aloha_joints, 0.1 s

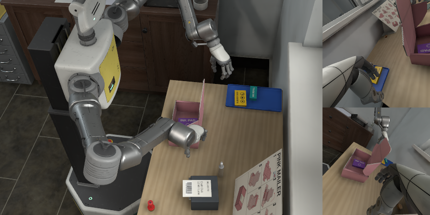R joints 89 84 -103 135 91 -28 -7, 498 -213 914, 0 0 -100, 32 95 0, 80, tips 11 3 134, 25 99 136, 7 99 135, -11 99 132. L joints 83 81 -111 126 43 -24 52, 565 264 866, -1 0 -100, -78 63 0, 43, tips 14 -21 134, 25 -80 135, 7 -80 135, -11 -81 132. Torso joints 666. Base. Camera 630 -1152 2259, -17 63 -76, 98 18 -6
[1.448, 1.420, -1.943, 2.208, 0.752, -0.417, 0.913, 0.42, 0.014, -0.021, 0.134, 0.025, -0.080, 0.135, 0.007, -0.080, 0.135, -0.011, -0.081, 0.132, 1.560, 1.459, -1.795, 2.362, 1.585, -0.484, -0.116, 0.77, 0.011, 0.003, 0.134, 0.025, 0.099, 0.136, 0.007, 0.099, 0.135, -0.011, 0.099, 0.132, 0.666, 0.000, 0.000, 0.000]

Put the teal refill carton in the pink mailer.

[1.416, 1.346, -1.881, 2.106, 0.708, -0.500, 1.093, 0.42, 0.014, -0.021, 0.134, 0.025, -0.080, 0.136, 0.007, -0.080, 0.135, -0.011, -0.081, 0.131, 1.553, 1.456, -1.799, 2.361, 1.573, -0.479, -0.112, 0.77, 0.011, 0.003, 0.134, 0.025, 0.099, 0.135, 0.006, 0.099, 0.135, -0.011, 0.099, 0.132, 0.670, 0.000, 0.000, 0.000]
